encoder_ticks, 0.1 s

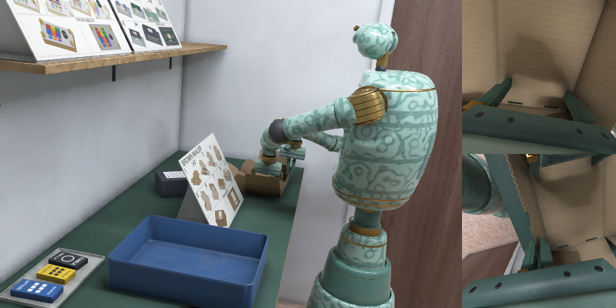R joints 20 25 -32 113 84 -140 -5, 374 -189 885, 3 1 -100, 99 16 3, 7. L joints 69 -4 -103 61 96 -82 13, 435 -51 835, 0 0 -100, -99 -14 0, 104. Torso joints 407. Base. Camera -123 1699 1499, 37 -89 -27, -91 -41 8
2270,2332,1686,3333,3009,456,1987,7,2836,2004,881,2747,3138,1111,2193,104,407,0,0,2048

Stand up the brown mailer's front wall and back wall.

2296,2324,1679,3301,3028,448,1961,0,2829,2002,878,2740,3133,1116,2187,104,407,0,0,2048
